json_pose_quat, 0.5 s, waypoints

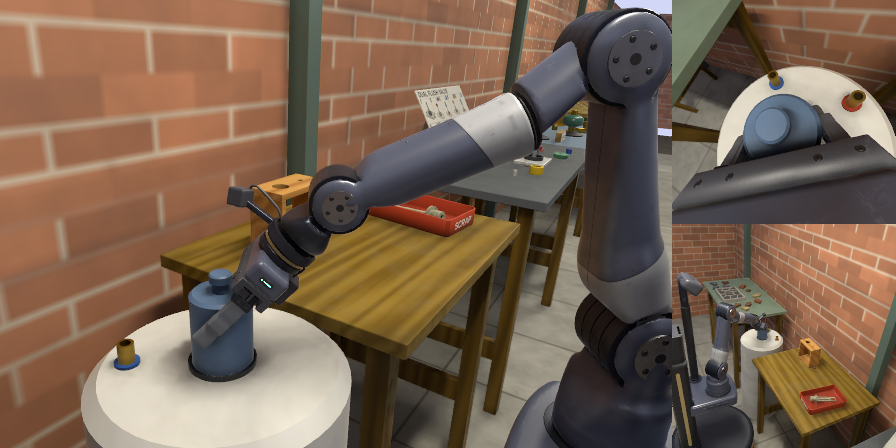R 509 332 66, 55 41 -73, 60 -80 0, 77. Base. Camera 76 725 402, 51 -79 -34, -83 -55 5
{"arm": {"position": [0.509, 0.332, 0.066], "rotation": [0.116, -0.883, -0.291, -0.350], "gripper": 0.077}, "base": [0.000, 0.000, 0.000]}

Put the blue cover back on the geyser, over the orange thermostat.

{"arm": {"position": [0.508, 0.332, 0.048], "gripper": 0.068}}
